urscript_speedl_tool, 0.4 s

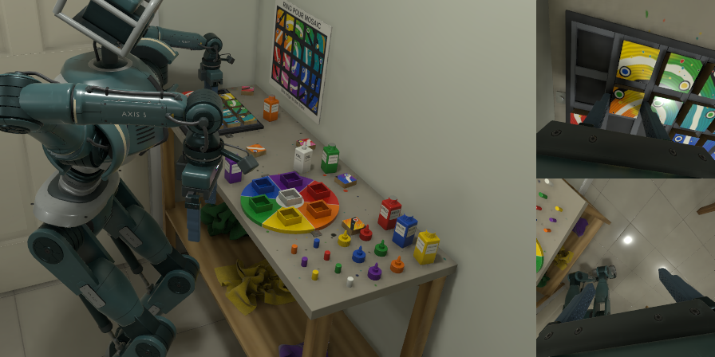R -76 623 856, 0 100 0, -15 0 -99, 110. L -150 890 1961, -1 100 1, 45 1 -90, 53. Base. Camera 923, 4 53 85, 100 -7 0

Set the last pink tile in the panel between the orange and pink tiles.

speedl(in_tool([0.000, 0.000, 0.000, 0.00, 0.00, 0.00]), a=5) # right
rq_move(0) # right
speedl(in_tool([0.001, 0.007, -0.040, 0.00, 0.00, 0.02]), a=5) # left
rq_move(81) # left
set_base([0.000, 0.000, 0.000])
